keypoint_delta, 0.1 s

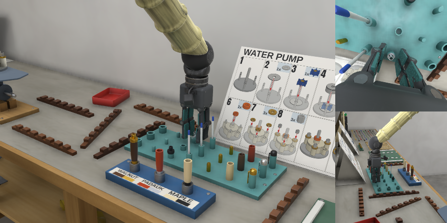R 79 465 1016, 0 100 0, -79 0 61, 35. Base. Camera 509, 0 37 93, 100 0 0

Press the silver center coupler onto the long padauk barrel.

R500500499
